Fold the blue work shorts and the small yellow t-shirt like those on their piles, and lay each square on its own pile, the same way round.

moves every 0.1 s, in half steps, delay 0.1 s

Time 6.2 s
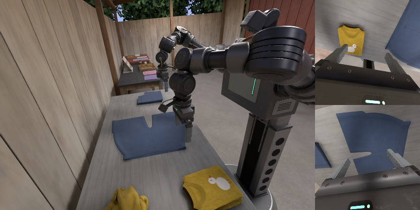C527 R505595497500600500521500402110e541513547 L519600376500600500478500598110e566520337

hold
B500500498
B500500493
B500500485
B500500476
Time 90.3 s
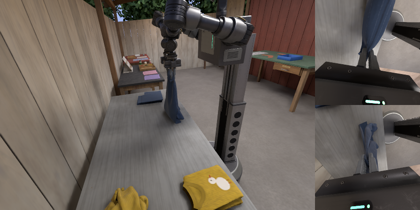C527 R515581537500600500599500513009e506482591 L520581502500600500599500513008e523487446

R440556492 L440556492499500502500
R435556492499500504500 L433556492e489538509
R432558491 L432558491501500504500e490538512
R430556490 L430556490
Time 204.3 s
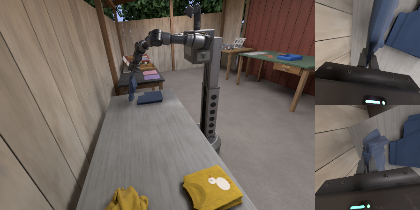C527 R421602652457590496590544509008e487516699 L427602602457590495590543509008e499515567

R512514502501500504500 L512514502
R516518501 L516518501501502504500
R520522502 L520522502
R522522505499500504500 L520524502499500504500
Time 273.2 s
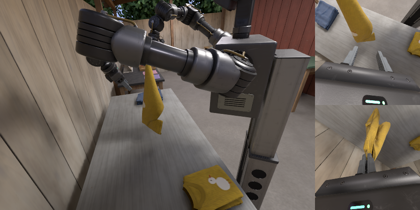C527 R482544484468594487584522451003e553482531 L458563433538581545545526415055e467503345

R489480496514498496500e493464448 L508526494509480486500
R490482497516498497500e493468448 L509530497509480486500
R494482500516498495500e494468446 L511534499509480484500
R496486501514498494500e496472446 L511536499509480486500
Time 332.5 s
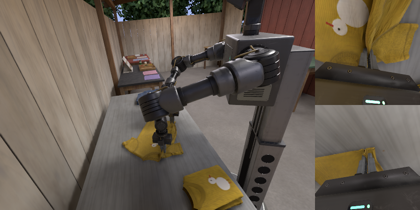C527 R516670497500600500597500475005e538564541 L496670421500600500597500474005e492565372

R492486504 L492486500
R492482504 L492482500
R492480504 L491478501
R489476503501502503500 L489476503501500503500
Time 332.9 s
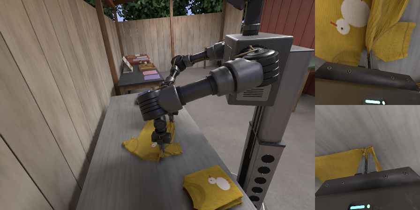C527 R515668498500600500597500475005e538562542 L494668421500600500597500474005e491563372

R486476504503502505500 L486476504503500505500
R482472505503500505500 L482474505502500507500
R479470506502500507500 L479470506502500507500
R475466507502500507500 L477468507501500509500
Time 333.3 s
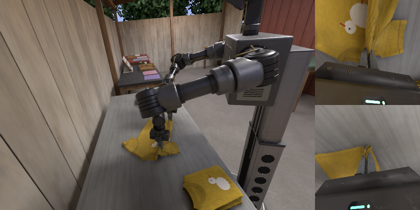C527 R512663499497600501597503474005e537559543 L491663422497600501597504474005e490559371

R475468507502500507500 L475466507501500509500
R473466506502500507500 L472466508502500507500
R472466508502500507500 L471466506502498507500
R473468506502500507500 L473466506502498507500
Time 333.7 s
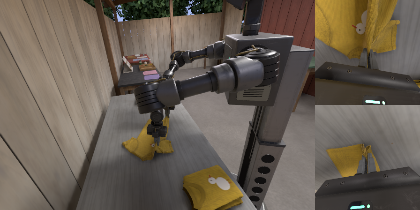C527 R506656501492600503596509474005e537554544 L486656424491600502596509474005e489555370

R475468507502500507500 L475470507502500507500
R475470507502500507500e497474501 L475470507502500507500e495472503
R475470507501500509500e497474501 L475470507501500509500
R475470507501500509500 L475470507501500509500
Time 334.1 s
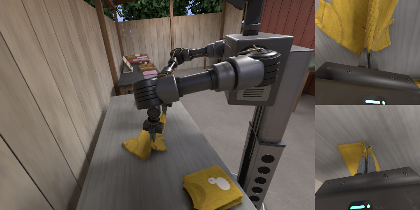C527 R501649502487599504596514474005e536549544 L480649425486599504596514475005e489549370

R475470507502500507500 L475470507502500507500
R472470508502500507500 L473470506502500507500
R473470506502500507500 L472470508502500507500
R475470507501500509500 L475472507502500507500
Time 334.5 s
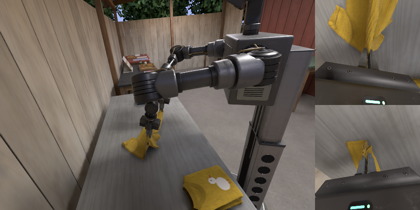C527 R495643504481598505595519475005e536544545 L475642426481598505595520475005e488544370

R477472507503500509500 L477472507501500509500
R481478507504500508500 L480476504501500509500
R484482505502500507500 L484482503502500507500
R487486502502500507500 L489488503502500507500
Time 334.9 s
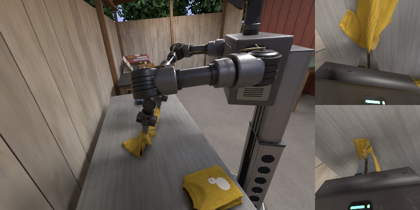C527 R490637505476597507594525475005e536541545 L470637428475597506594526475005e488541370

R491492501502500507500 L492492504502500507500
L496494501
L500498500501500503500
hold
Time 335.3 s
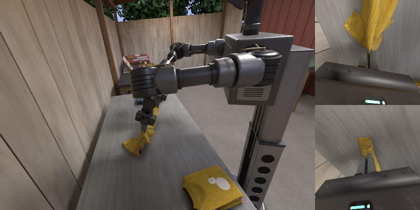C527 R488635505472596508592529475005e536539545 L468635428471596507592530476005e488540369

hold
hold
hold
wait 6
R500498500501500509500 L500498500502500507500
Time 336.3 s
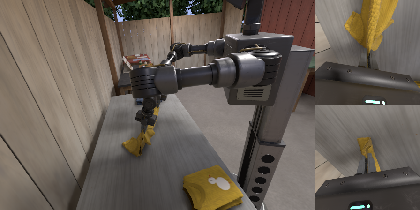C527 R488635505472596508592529475005e536540545 L468635428471595508592530476005e488540369

R502498501503500518500 L500498500503500516500
R504500499506500521500 L503500499504500520500
R504500499506500521500e502504501 L505500497506500521500
R504498499506500521500 L506500495506500521500
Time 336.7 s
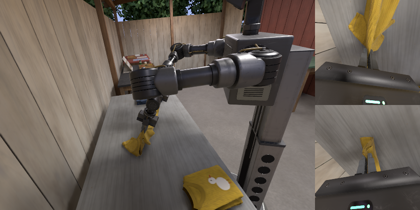C527 R489635505461592511589540476005e537541547 L468635428461591510588541477005e488541368

R504498499504500520500 L504500495504500520500
R506498500504500520500 L505498497505500518500
R506500502506500521500 L507500498505500518500
R506500502506500521500 L505500497506500521500e501512503
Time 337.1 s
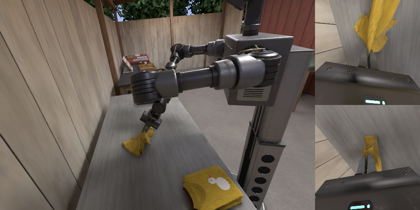C527 R490635505448585514582553478005e537542548 L469635428448585514582553479005e488544367

R506500500506500521500 L505500497506500521500
R507498498504500520500 L505498497504502520500
R506498500504500520500 L505500497504500520500
R506500502506500521500 L503500497506500521500
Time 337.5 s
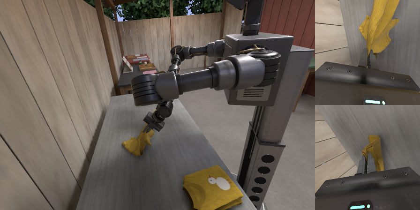C527 R491634505437575517573566480005e537545547 L470634427437576517573566480004e488546368

R504502499506500521500 L503500499506500521500
R503500499506500521500e492522485 L503500499504500520500
R503500499505500518500 L503498499505500518500
R502498501503500511500 L501500498503500511500
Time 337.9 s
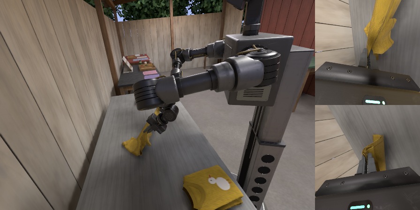C527 R492635505426565519562576483005e537550545 L471635427427565520563576483004e489552370

L500500500
hold
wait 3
R500500500
hold
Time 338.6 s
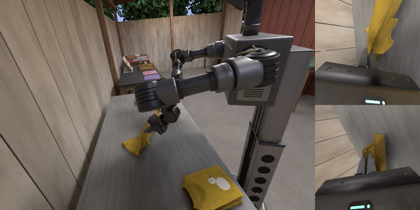C527 R492635505424562520560578484005e537552545 L471635427425562520560578484004e489554371

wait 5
R502502501 L503502499
R506506500 L505506497e501502504
R511510497 L511510497e502512507
R516514497 L516512497e505522506
R516516495 L518516495e507530504
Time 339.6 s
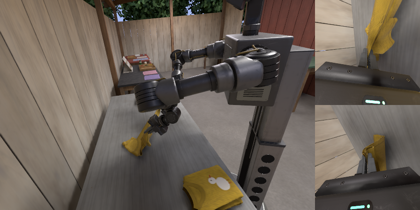C527 R493636505424562520560578484005e537553544 L472636426425562520560578484004e489555372

R518518495 L519516493
R518518495 L519518493
R518514495 L518516495
R518512495 L519514500502500501500e522566469
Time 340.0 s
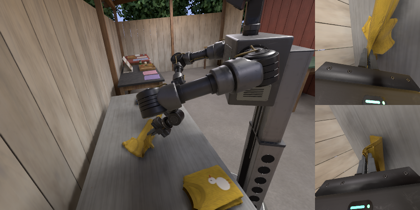C527 R497639504424562520560578484005e538559544 L476639425425563520560578484004e491562372

R518512497e518542508 L518512497e534584439
R516512497501500503500e526548512 L515512492e536578440
R516510495e531552514 L516510490499500502500e533560456
R516510495e531550514 L516508495e527542469
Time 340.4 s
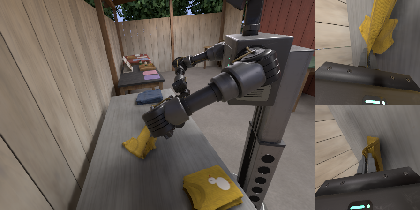C527 R500642503424562520560578484005e542568545 L479642424425563520561578484004e497577363

R517510499e532546512 L518508497e520532477
R517510499e528540511 L518508497
R516510497e526532510 L516510495
R514510494e520524509 L516510495e504506493
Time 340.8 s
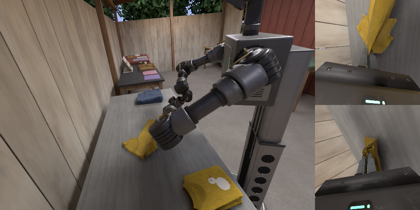C527 R504644503424562520560578484005e548577548 L483644423424562520560578484004e502585357

R514510494 L516510497e499498497
R516512497 L516512497e500498500
R514512496 L516514497e499500502
R514514496e507508504 L514514496e497498503
